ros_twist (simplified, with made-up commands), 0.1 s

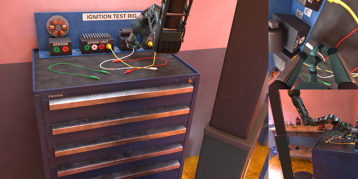R 482 -381 1009, 40 -5 -91, -71 61 -35, 13, tips 0 29 105, 7 4 149, -7 4 149. Base. Camera -199 643 1418, 48 -74 -47, -83 -56 5

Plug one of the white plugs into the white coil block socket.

twist: {linear: {x: 0.016, y: -0.006, z: 0.002}, angular: {x: 0.00, y: 0.00, z: 0.00}}
gripper: {position: 0.014}
thumb: {thumb_x: 0.000, thumb_y: 0.000, thumb_z: 0.000}
index: {index_x: 0.000, index_y: 0.000, index_z: 0.000}
middle: {middle_x: 0.000, middle_y: 0.000, middle_z: 0.000}
cmd_vel: {linear: {x: 0.000, y: 0.000}, angular: {z: 0.00}}
